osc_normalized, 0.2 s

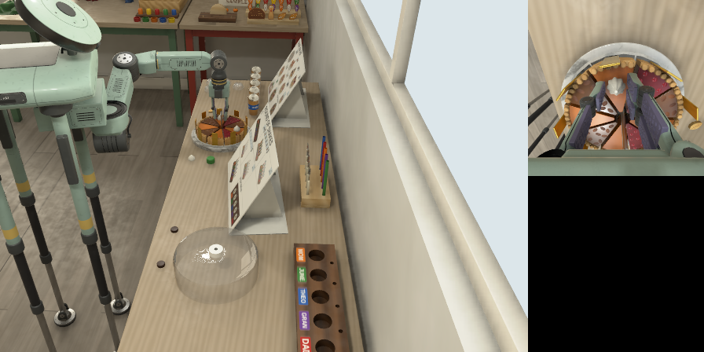R 657 331 70, 0 1 -100, 96 -27 0, 32. Base. Camera 369 -1531 1045, 21 80 -57, 97 -24 2

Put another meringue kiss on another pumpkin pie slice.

[-0.007, -0.002, 0.087, 0.000, 0.000, 0.000, 0.46, 0.000, 0.000, 0.000]
